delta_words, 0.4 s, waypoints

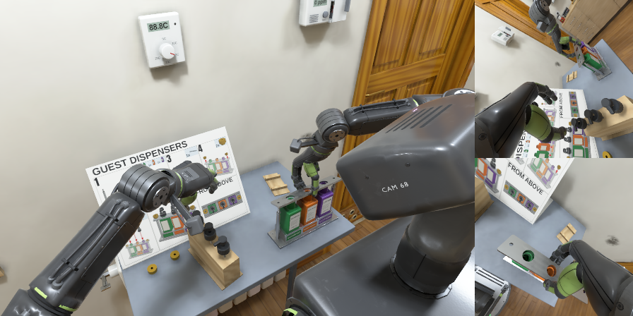R 181 572 640, 15 94 -31, -47 34 81, 37, tips 15 21 124, 24 73 125, 6 73 125, -10 43 56, -22 42 51. L -112 475 514, -14 90 41, -68 22 -70, 58, tips 15 -10 124, 24 -83 126, 6 -83 125, -10 -40 66, -21 -39 59. Base. Camera 1625, -2 58 82, 100 4 0

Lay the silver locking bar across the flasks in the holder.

R right 4 down 2 near 7 tipaway 5 tipleft 2 close 15t505542483i498477493m500479492r500500500l501499502 L away 1 tipaway 0 open 1t500501500m500499500r500500500l500500500 B500500500
